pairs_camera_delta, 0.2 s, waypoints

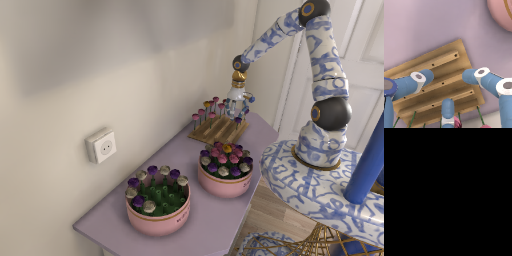R 203 -62 1173, -3 86 51, -99 4 -13, 43, tips 0 -30 147, 26 15 147, -26 15 146. Base. Camera 725, 3 -86 -52

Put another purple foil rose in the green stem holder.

position x=+22 y=-15 z=+50 rotation rx=+0.6 ry=-5.2 rz=-2.9 grip=-1 thumb thumb_x=+0 thumb_y=+0 thumb_z=+0 index index_x=+0 index_y=+0 index_z=+0 middle middle_x=+0 middle_y=+0 middle_z=+0
